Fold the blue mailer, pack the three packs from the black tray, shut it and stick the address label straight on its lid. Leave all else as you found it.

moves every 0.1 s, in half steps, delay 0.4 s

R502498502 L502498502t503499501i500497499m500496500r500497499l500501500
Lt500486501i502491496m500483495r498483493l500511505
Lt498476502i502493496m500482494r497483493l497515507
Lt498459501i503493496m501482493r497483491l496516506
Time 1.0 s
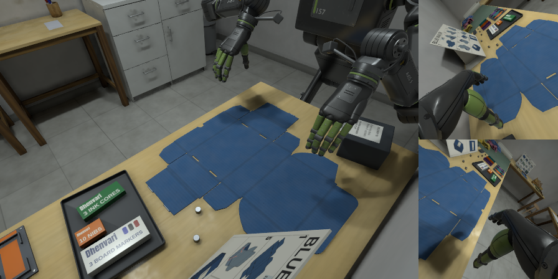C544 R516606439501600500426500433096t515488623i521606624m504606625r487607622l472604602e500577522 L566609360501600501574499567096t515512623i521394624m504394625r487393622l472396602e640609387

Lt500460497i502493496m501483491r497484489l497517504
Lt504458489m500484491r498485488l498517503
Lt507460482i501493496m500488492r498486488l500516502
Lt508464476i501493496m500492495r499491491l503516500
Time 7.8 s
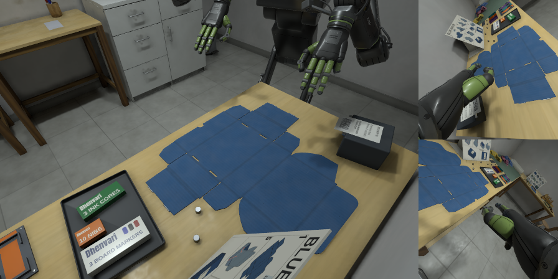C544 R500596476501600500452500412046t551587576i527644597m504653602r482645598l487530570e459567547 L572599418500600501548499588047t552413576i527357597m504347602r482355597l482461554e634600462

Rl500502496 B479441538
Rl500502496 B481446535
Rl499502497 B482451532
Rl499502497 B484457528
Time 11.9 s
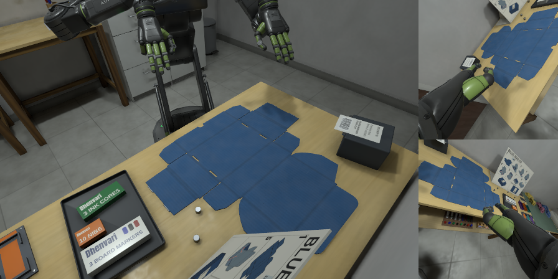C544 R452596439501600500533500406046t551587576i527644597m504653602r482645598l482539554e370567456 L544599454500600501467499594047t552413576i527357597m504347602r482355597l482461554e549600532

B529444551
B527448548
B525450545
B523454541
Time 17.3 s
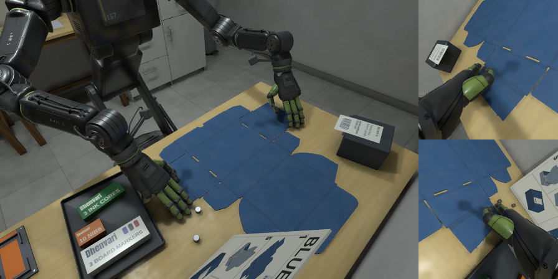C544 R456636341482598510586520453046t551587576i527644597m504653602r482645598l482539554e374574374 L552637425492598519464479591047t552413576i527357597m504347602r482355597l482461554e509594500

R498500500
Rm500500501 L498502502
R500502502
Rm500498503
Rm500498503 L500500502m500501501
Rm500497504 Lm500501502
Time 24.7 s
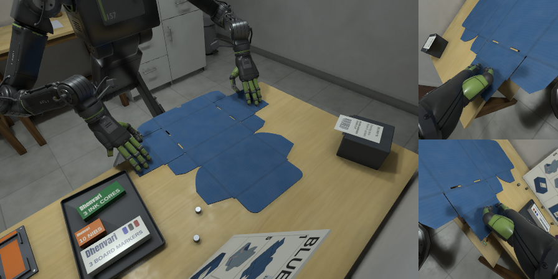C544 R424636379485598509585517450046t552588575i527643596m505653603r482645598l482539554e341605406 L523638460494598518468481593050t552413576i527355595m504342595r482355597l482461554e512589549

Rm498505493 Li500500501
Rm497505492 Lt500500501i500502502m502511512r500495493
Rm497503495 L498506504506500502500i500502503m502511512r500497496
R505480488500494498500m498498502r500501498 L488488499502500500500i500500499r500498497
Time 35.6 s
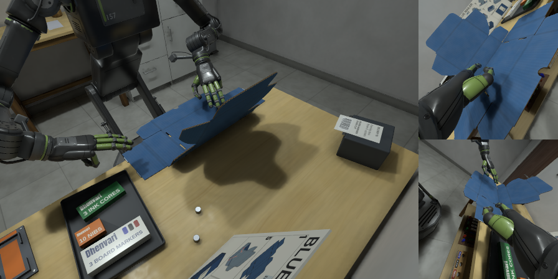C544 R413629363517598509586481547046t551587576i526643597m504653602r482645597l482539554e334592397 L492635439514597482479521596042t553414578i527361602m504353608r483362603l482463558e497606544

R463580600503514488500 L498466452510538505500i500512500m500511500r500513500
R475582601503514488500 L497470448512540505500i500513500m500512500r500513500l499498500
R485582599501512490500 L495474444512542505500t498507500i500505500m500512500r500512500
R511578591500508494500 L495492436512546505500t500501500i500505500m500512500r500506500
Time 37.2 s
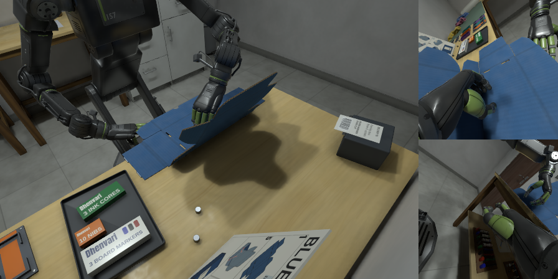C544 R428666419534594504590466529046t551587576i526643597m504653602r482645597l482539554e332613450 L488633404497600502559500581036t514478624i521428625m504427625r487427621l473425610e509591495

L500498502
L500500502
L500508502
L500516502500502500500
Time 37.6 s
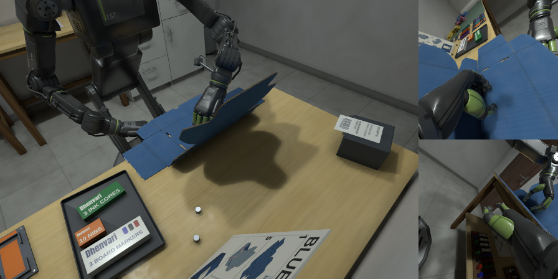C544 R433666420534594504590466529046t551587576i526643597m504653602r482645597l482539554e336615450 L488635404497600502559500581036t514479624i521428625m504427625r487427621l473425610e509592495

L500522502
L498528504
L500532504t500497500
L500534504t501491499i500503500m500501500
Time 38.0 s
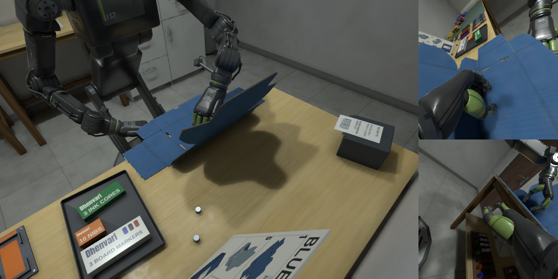C544 R433665420535594503589466529046t551588576i526643597m504653602r482645597l482539554e336615450 L488636404497600502559500581036t515479624i521428625m504428625r487427621l473425610e508592495

L500536504t501484497i500506499m500503499
Lt502480497i500508499
Lt501481497
Lt501483497i499506499
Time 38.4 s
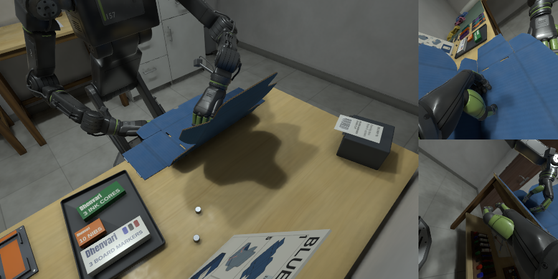C544 R432665420535594503589466529046t551587576i526643597m504653602r482645597l482539554e336615450 L488636403498600502559500581036t515480624i521428625m504429624r487427621l473424610e508592494

R500498498 Lt500488498i499500500m500499501
R492478502500498502500 Lt500493500i500497501m500498501
R482454505500496506500 L494532502498500504500t500495500i500496501
R484442503497496510500e480490495 L494530502t499497500i500495501m500497501
R492438498497496510500e491496490 Lt500497500i500495501
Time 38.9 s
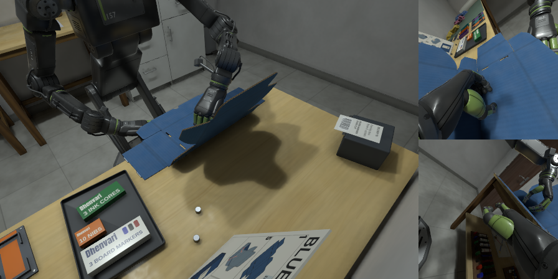C544 R432665420535594503589466529046t551587576i526643597m504653602r482645597l482539554e336615450 L489636404499600503559499581028t516477623i521435624m504431624r487427621l473424610e508591494

R498434492497494510500e499500474 Lt500497500
R505432486495492512500r500502499l499500501e508502462 Lt500498500
R513434481495492512500r500503498l499500500e521508451 L498528504i500496501m500498501
R521438477495492512500r499504496
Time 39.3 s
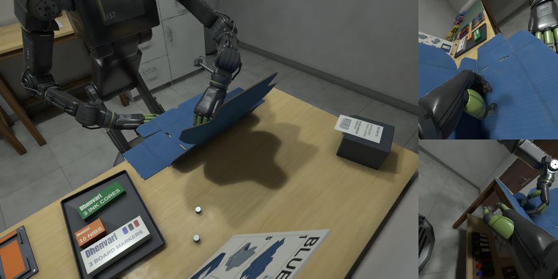C544 R429656421530595503590471532046t551587576i526643597m504653602r482644598l482539554e332613449 L489636404498600502559499581032t515479624i521433624m504431624r487427621l473425610e508592494

R529444471495492512500r499504495 L498530504t500496501
R538450466495492512500r498505493l500499500
R544460460493494512500r496504493
R546472456493498514500r492504493
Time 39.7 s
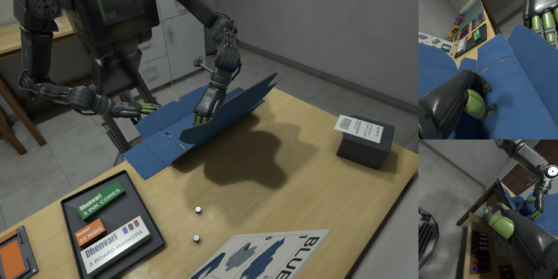C544 R430641418520598501590481538046t551588576i526643597m504653602r483645598l481539555e336614438 L488636404498600502559500581033t515479623i521433624m504430624r487427621l473425610e508592494

R544490456493504514500r487504493e566506455 Lt500497500
R542508458493506512500r486504493
R538522464496506506500r486503493 Lt500498500
R530530467498504504500r487503493
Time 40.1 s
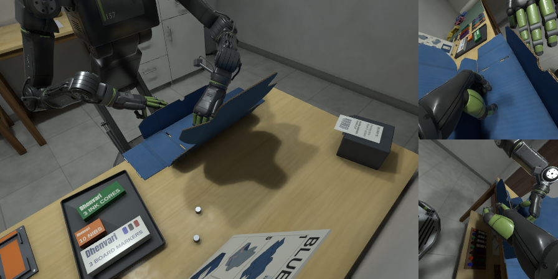C544 R437633411510599496590493544046t551587576i526643597m504653602r486645598l481538555e349616422 L488636404498600502559500581034t515479624i521431625m504429625r487427621l473425610e508592494

R517524479r491504493
R508514490r490504493
R496496508504504502500r490503493
R479478525506504498500r492501497 Lt502495500
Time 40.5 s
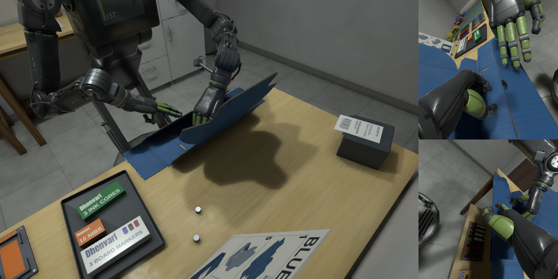C544 R444635404505600492591499542046t551587576i526643597m504653602r481648593l481538555e357616418 L488636404498600502559500581034t514480624i520431625m504429625r487427621l473425610e508592494

R462484540508502494500r499496506 Li500499500
R454502548511498489500r507489515e435500551 Lt501494500
R450524542511502487500t501500499r514489515e424496570
R446538531509506486500r515488514 Lt501493499i500501500
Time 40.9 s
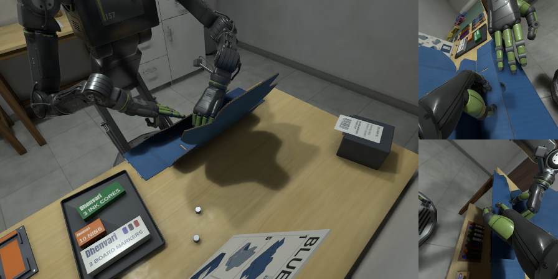C544 R443635405507600493590496543046t551587576i526643597m504654602r475653586l481538555e354616419 L488636403498600502559500581035t514480624i521430625m504429625r487427621l473424610e508592494

R436526501508502492500t501500498r506496505 Lt501492499
R422506468508494500500r497502499
R417492448508490504500t501500500r493505495e445460473 L498530504m500501500
R423488446508488504500t500500501r495504495e457464470 Lt501491499i500502500
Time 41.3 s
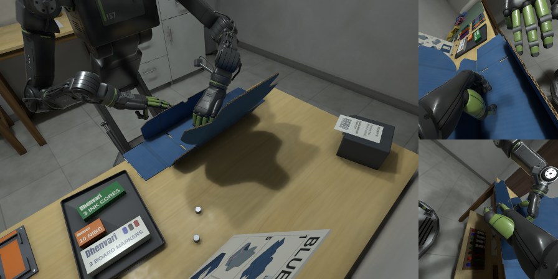C544 R431637415518598500590483541046t552588575i526643597m504654602r487642601l481538555e339615433 L488636404498600502559500581035t514480624i521430625m504429625r487427621l473425610e508592494

R452490464506492504500r498503496e475476479
R483496485r499505494
hold
Rt499499501r499503496 Lt501492499
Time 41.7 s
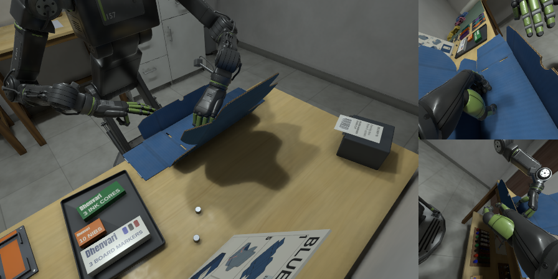C544 R414637407517598507587482545046t553587575i526643597m504654602r483643600l481538555e326606430 L488636403498600501559500581035t514480624i521430625m504429625r487427621l473425610e508592494

Lt501493500i500501500
Rr500499501 Li501500500
R504500498r500498502 Lm500499500
R506502496 Lt501494500
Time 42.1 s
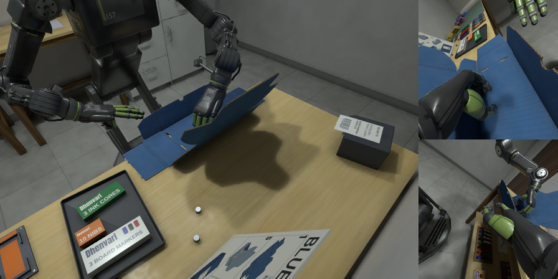C544 R411636405516598508587482546046t552588575i526643597m504654602r483647595l481538555e325605429 L488636403498600501559500581035t514480624i521430625m504429625r487427621l473424610e508592494

Li500499500
Lt501495500
hold
Lt501493499i499500500
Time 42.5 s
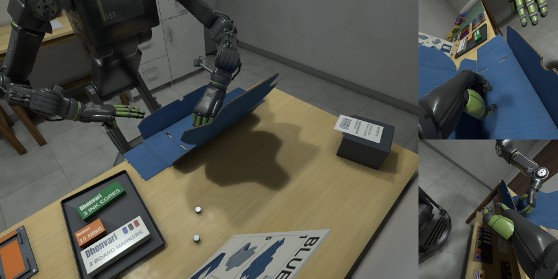C544 R412636405516598508587483546047t551587576i526643597m504654602r482645597l481538555e325605428 L488636403498600502559500581035t514480624i521430625m504429625r487427621l473424610e508592494

R500500494 L498522506
R489498483 L498488504500498502500t501499500i500495501m500495501r500496501l500496500
R476496467500500504500 L498450504500492502500t501509501i500487501m500488501r500489501l500492501
R465490442495500510500 L492418502500474500500t501518501i501483501m500484501r500485500l500486499
R462482420491502514500 L484414507504456500500t500516501i500486500m500487500
R473480408491506518500 L479426515506442502500t500509500
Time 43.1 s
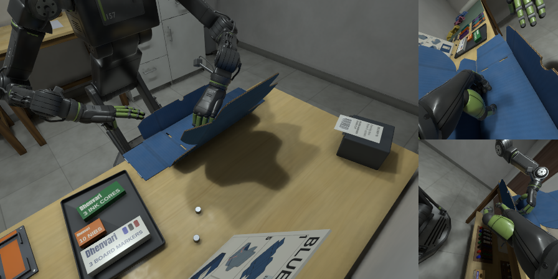C544 R411636403516598508587482546047t551587576i526643597m504654602r482645597l481538555e324605428 L488635404498600503559499581032t514476623i520429625m504428625r487426622l473424610e508592494

R491482405493508518500 L479440521508436504500l500497499
R523490409495508512500 L476460535508432504500
R550496412496512506500e565504435 L474478547508428504500l500499500
R570500417498514502500e581512442 L473492557510426505500
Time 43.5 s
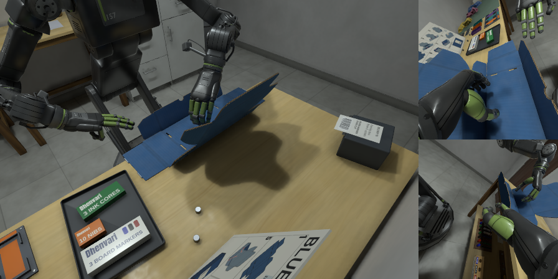C544 R403634384504600503590495544047t552587576i526643597m504654602r482645597l481538555e324599417 L485617406496600505526496596067t515494625i521412626m504411625r487411622l472410609e512588496

R580502420498514500500e591512445 L473496559510426505500
R586504420498514500500 L475500557510428505500
R588506424498514500500 L477506551510432503500
R586506432498514500500 L482516543508442502500
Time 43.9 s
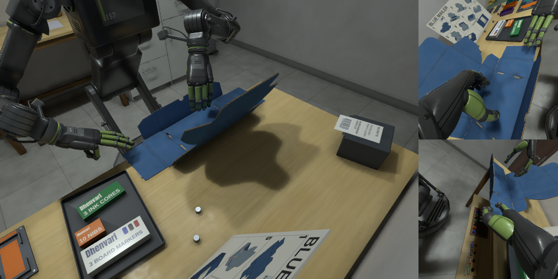C544 R415633364500600501593500536047t551587576i526643597m504654602r482645597l481538555e337599402 L479613416490599508473490596068t515495625i521411626m504411625r487411622l472409608e510591498

R583506442498512500500 L486530531508454502500
R582508458498508498500 L493550518506474502500
R582510472498506498500 L498566508502490500500
R571510492 L504564502
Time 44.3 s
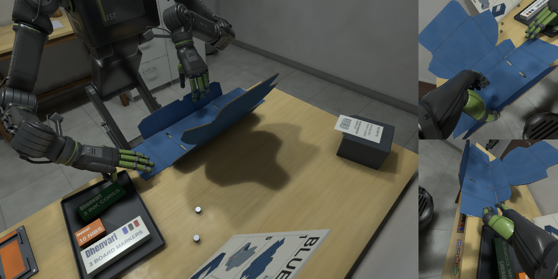C544 R433635348499600501597500526047t551587576i526643597m504654602r482645597l481538555e358599392 L475615425484599507433485573068t515495625i521411626m504411625r487411622l472409609e504597497

R560506511498502500500 L504552500
R549504524 L504540496
R535502530 L504530494
R519500521 L504516498
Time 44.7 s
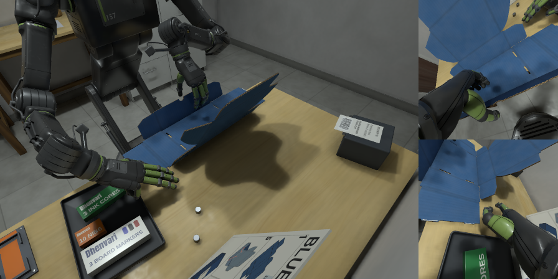C544 R447637342500600501597500522047t551587576i526643597m504654602r482645597l481538555e375596387 L474626426483598507427483567068t515495625i521411626m504411625r487411622l472409609e501603501

R506498508 L502504502500500500500
L500498502
hold
hold
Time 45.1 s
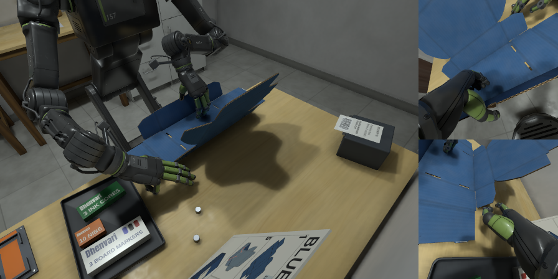C544 R455638347500600500598500522047t552586576i526643597m504654602r482645597l481538555e379597389 L475633425484598507428483567068t515495625i521411626m504411625r487411622l472409609e500604503

hold
R500496504
R498496506
hold
R498496504
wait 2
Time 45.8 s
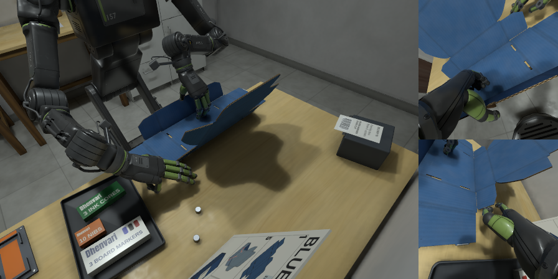C544 R455638347500600500598500522047t551587576i526643597m504654602r482645597l481538555e379597389 L475633425484598507428483567068t515495625i521411626m504411625r487411622l472409609e500604503

L500500502
L502506502
L502512502
L500514502
L500514504
hold
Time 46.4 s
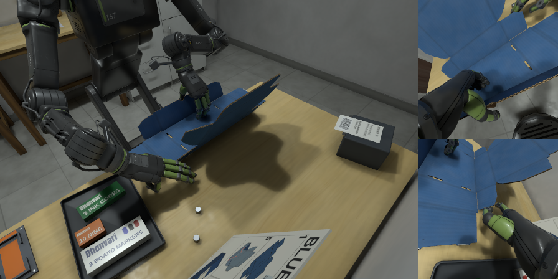C544 R455638347500600500598500522047t551587576i526643597m504654602r482645597l481538555e378598389 L475633425484598507428483567068t515495625i521411626m504411625r487411622l472409609e500604503

L498514504m500497502
Li501499500
L498514506t501500500i501498500m501496502
L498514506506500504500m501495502
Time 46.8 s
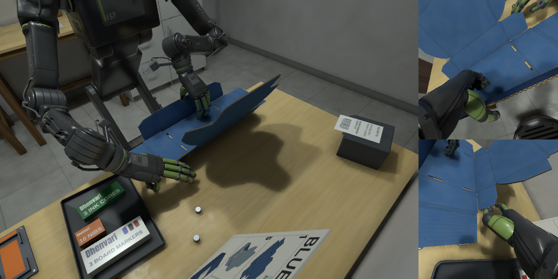C544 R455638347500600500598500522047t551587576i526643597m504654602r482645597l481538555e379597389 L476634425485599506427485567067t515495625i521412625m504413624r487411622l472409609e500604504

Lm501494502
hold
L500514506506506504500i500497500m500493502
L502512508510518506500
L503512510514528509500m500492502
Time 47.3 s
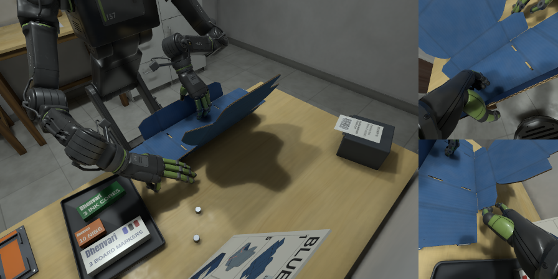C544 R455638347500600500598500522047t551587576i526643597m504654602r482645597l481538555e379597389 L476634425485599506427485567067t515495625i521412625m504414624r487411622l472409609e499604503

L505512510516532509500
L505512510518532509500m501491502
L507512510518534509500t499499499i502501500
L505514510518534509500m500491501
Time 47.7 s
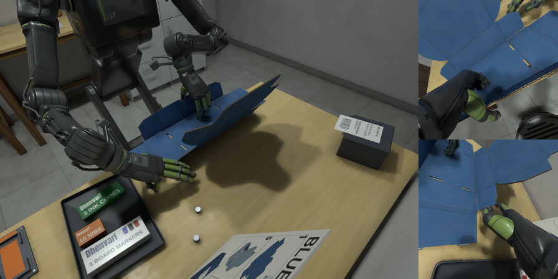C544 R455638347500600500598500522047t551587576i526643597m504654602r482645597l481538555e379597389 L476633426485598513438480576069t516495625i520410625m504414625r487411622l472409609e502603504

L505514510520534509500i502503501
L505512510520534509500i502505501m499490501
L503514510520534507500i502506501m499491500
L503514510520534507500t499500501i502507501
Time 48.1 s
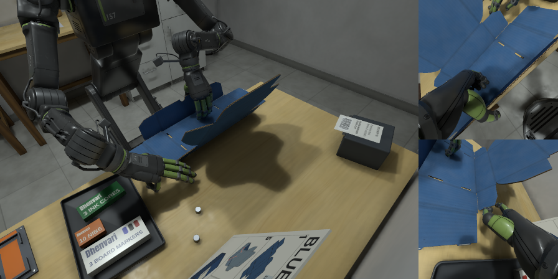C544 R455638347500600500598500522047t551587576i526643597m504654602r482645597l481538555e379597389 L478632427486596525458472586070t515495624i520407624m505413626r487411622l472409609e506599503

L503514512520536507500i502507501
L505514512520536507500i502507501
L505512510520534507500
L503512510518528507500t499499500
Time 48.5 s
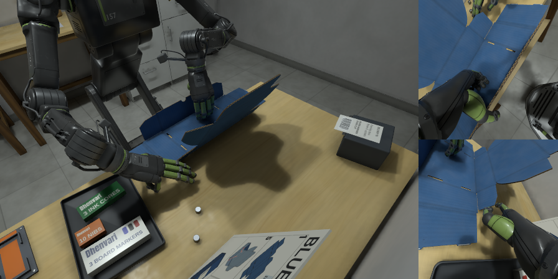C544 R455638347500600500598500522047t551587576i526643597m504654602r482645597l481538555e379597389 L480632427490593536480463591070t515495624i521410625m504411626r487411622l472409609e508595501

L501512510514518505500i499498500
Lt499499500i498497500m501493502
Lm502493502
Li499497499
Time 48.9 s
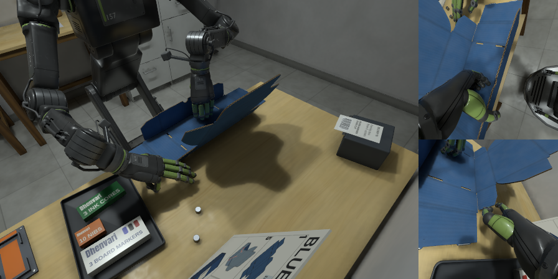C544 R455638347500600500598500522047t552587576i526643597m504654602r482645597l481538555e379597389 L482631427496590544500456590068t515495625i523415626m503410624r487411622l472409609e510592497

L497514512506498502500i499496499m502494502
L495514512504494502500m502494502
L495514512502490504500t499499500i500497500
L495514512502490504500m502495503
L493512512504490502500
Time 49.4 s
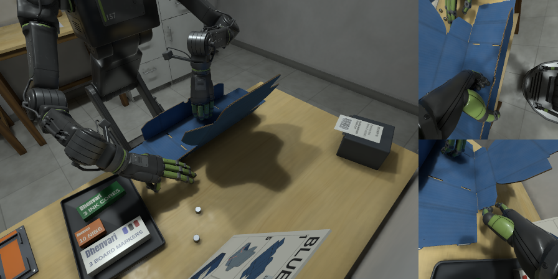C544 R455638347500600500598500522047t551587576i526643597m504654602r482645597l481538555e378598389 L482631427496589545501455589069t515495625i521412625m503410624r487411622l472409609e510591497

Li500498500
L495514510i500501500m502496502
hold
hold
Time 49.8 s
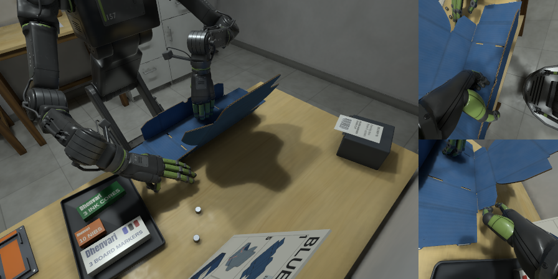C544 R455638347500600500598500522047t551587576i526643597m504654602r482645597l481538555e378598389 L482631427493590542494457590070t514495624i521410625m504410626r487411622l472409609e510592498

R487496523500496500500 Lm502496501
R472496543500490500500
R466496548498484500500 L495512512m502496501
R470496547500478500500i501500502 Lt500499500m502497502
R480496543500472500500i503497505
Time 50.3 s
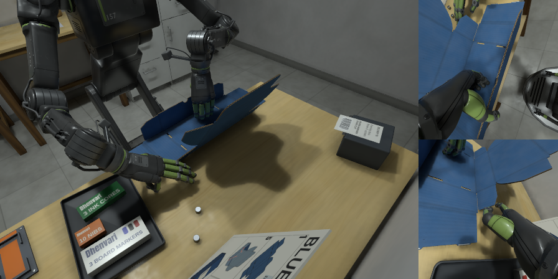C544 R453637350500600501597500524047t551587576i526643597m504654602r482645597l481538555e377598390 L482631427493590542494457590069t514495624i521411625m504410625r487411622l472409609e510593498

R490492540500468500500i503496505 Lt501499500m501497502
R502492540500470500500i503497503
R514492543500472500500i504501499 Lm500495501
R522492541500476500500i505505493 L500510508504500502500
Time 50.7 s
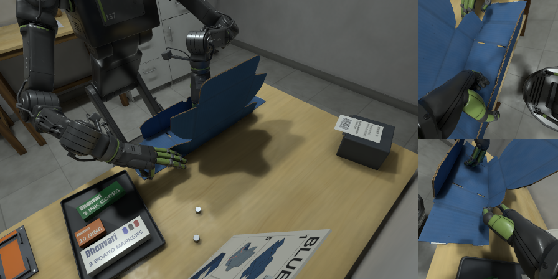C544 R448637359501600500593499538047t552587576i526643598m504654602r482645597l481538555e370601392 L481631428493590543494457590069t514495624i521411625m505411626r487411622l472409609e510593498

R528490537500482500500i504504494m503501499
R523494529500488502500i500505494m511506494 L498510504m500491501
R509490516i498505493m514511487 Li501495500m500490501
R491460518500502500500i497504495m515512484 Lm500489500
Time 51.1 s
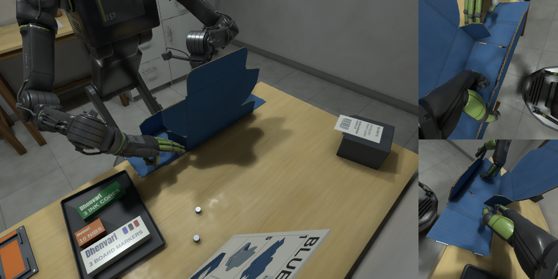C544 R450635367501600500583499556044t551587576i530643598m498649606r482645597l481538555e371601392 L481631428492590543494456590065t515495624i520415625m505415626r487411622l472409609e510593499

R473426525500508500500i498501498m509505491 Li502494500m499488500
R450422534500508500500m500505493 Li502493500m499487500
R434436543500506500500m490505493e437502509 Lt499499500i502493500m499487500
R413460552500504502500m489501499e419506522 L498510504i502492500
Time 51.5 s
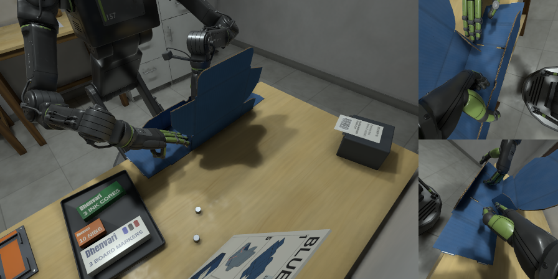C544 R451631371500600500582500558049t551587576i528645595m512656598r482645597l481538555e372600392 L481631428492590543494457590065t516495624i520415625m505416626r487411622l472409609e509593499

R399482559i500503496m493497504e398506535 Li502492500m500487500
R391496563502502500500e383500548 Li502492500
R395506561e385494556 Li502491500m500487501
R416530546i500502498e409498559
